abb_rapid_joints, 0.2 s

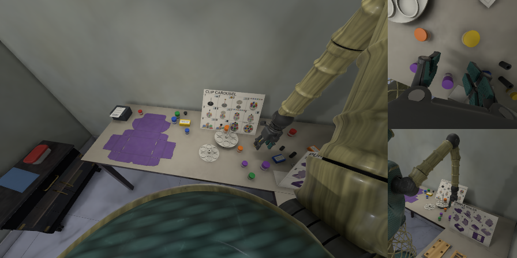R joints 141 26 -26 126 -13 -8 -17, 477 -513 118, 1 0 -100, -11 -99 0, 62. Torso joints 715. Base. Camera 126 -16 780, 64 -12 -76, -19 -98 0
MoveAbsJ [141.1,26.3,-25.9,126.4,-13.3,-7.9,-16.8], vmax, fine, tool0;
g_MoveTo 62.1;
Set_torso [715.5];
Set_base [0.0,0.0,0.0];

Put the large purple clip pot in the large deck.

MoveAbsJ [141.7,26.3,-27.7,129.0,-9.2,-6.0,-12.5], vmax, fine, tool0;
